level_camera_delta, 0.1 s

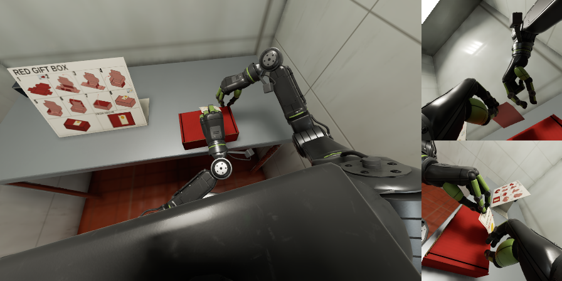R 65 455 428, -14 99 -1, -99 -14 -2, 10, tips 15 34 124, 24 59 125, 6 60 125, -10 40 66, -22 39 60. L 6 421 354, -18 40 90, 8 92 -39, 0, tips 15 -39 124, 23 -49 125, 6 -51 125, -10 -42 57, -22 -41 52. Base. Head -15 61. Camera 1396, 0 88 48, 100 0 0

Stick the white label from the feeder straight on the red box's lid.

R499500500500500500500t500500500i500500500m500500500l500500500 L501507506501497496500t501493497i500500500m500504498r500501500l500500500 B500500500 E501500
